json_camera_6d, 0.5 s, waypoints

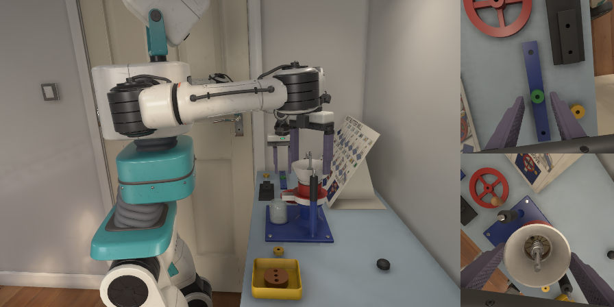R 244 37 924, 6 96 27, 57 19 -80, 111. L 233 75 1340, 6 96 27, -99 2 14, 46. Base. Camera 495, -6 -96 -27
{"right": {"position": [0.244, 0.037, 0.924], "rotation": [0.818, -0.197, 0.541, 0.573, 0.187, -0.798], "gripper": 0.111}, "left": {"position": [0.233, 0.075, 1.340], "rotation": [-0.130, 0.276, -0.952, -0.990, 0.023, 0.142], "gripper": 0.046}, "base": [0.000, 0.000, 0.000]}

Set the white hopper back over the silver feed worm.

{"right": {"position": [0.244, 0.045, 0.927], "rotation": [0.819, -0.197, 0.539, 0.571, 0.187, -0.799], "gripper": 0.101}, "left": {"position": [0.233, 0.075, 1.340], "rotation": [-0.128, 0.278, -0.952, -0.990, 0.025, 0.141], "gripper": 0.046}, "base": [0.000, 0.000, 0.000]}
